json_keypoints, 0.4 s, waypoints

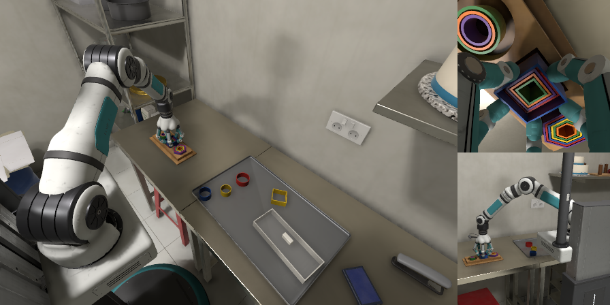R 501 461 849, 0 0 -100, 4 -100 0, 55, tips 0 -36 146, 32 -11 146, 21 29 146, -20 29 146, -33 -10 146. Base. Camera 140 -377 1595, 49 54 -69, 76 -65 3
{"arm": {"points": [501.0, 461.5, 969.1, 499.6, 499.2, 849.1, 502.6, 423.7, 849.2], "thumb": [0.0, -35.9, 146.5], "index": [32.5, -11.0, 145.9], "middle": [21.1, 28.9, 146.0], "ring": [-20.5, 29.1, 146.5], "little": [-32.8, -10.4, 146.1]}, "base": [0.0, 0.0, 0.000]}

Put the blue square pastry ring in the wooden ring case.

{"arm": {"points": [500.6, 461.8, 960.6, 499.5, 492.1, 840.6, 502.0, 431.4, 840.6], "thumb": [0.0, -30.0, 144.7], "index": [25.8, -9.7, 144.0], "middle": [20.8, 24.0, 145.0], "ring": [-19.2, 23.0, 145.0], "little": [-27.5, -9.2, 144.6]}}
